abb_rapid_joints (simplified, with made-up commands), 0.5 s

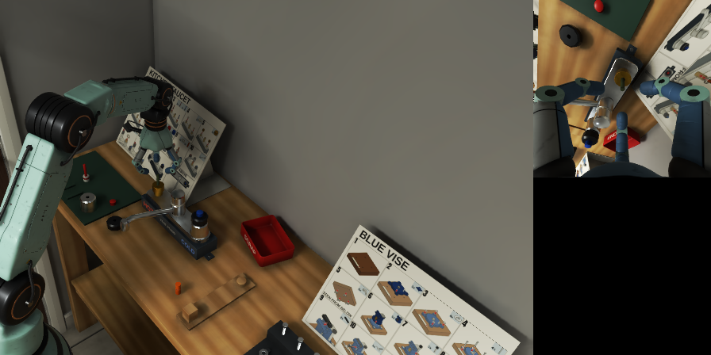R joints -21 20 84 -3 68 26, 482 181 160, -1 0 -100, 100 -7 -1, 54, tips 0 -35 137, 31 18 136, -30 17 136. Torso joints 254. Base. Camera -189 -810 1125, 59 50 -63, 71 -70 11
MoveAbsJ [-20.9,20.3,83.7,-3.3,68.4,26.0], v10, fine, tool0;
g_MoveTo 54.2;
Set_thumb [0.0,-34.9,136.5];
Set_index [30.8,17.6,136.2];
Set_middle [-30.3,17.4,136.0];
Set_torso [253.9];
Set_base [0.0,0.0,0.0];

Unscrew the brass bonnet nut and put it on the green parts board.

MoveAbsJ [-20.5,23.7,89.3,-3.9,59.0,46.2], v150, fine, tool0;
g_MoveTo 54.8;
Set_thumb [0.0,-35.0,136.5];
Set_index [31.1,18.0,136.7];
Set_middle [-31.3,17.9,136.5];
Set_base [-0.2,0.2,0.0];
